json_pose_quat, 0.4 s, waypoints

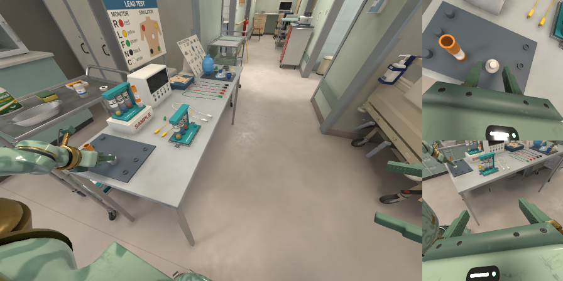R 416 -215 256, 36 82 -45, 93 -32 17, 110. L 340 550 64, 61 19 -77, 28 -96 -1, 45. Base. Camera 185 32 494, 66 28 -70, 39 -92 0
{"right": {"position": [0.416, -0.215, 0.256], "rotation": [0.244, -0.666, -0.528, -0.467], "gripper": 0.110}, "left": {"position": [0.340, 0.550, 0.064], "rotation": [0.054, -0.931, -0.134, -0.335], "gripper": 0.045}, "base": [0.000, 0.000, 0.000]}

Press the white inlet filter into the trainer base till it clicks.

{"left": {"position": [0.354, 0.554, 0.034], "rotation": [0.055, -0.931, -0.134, -0.335]}}
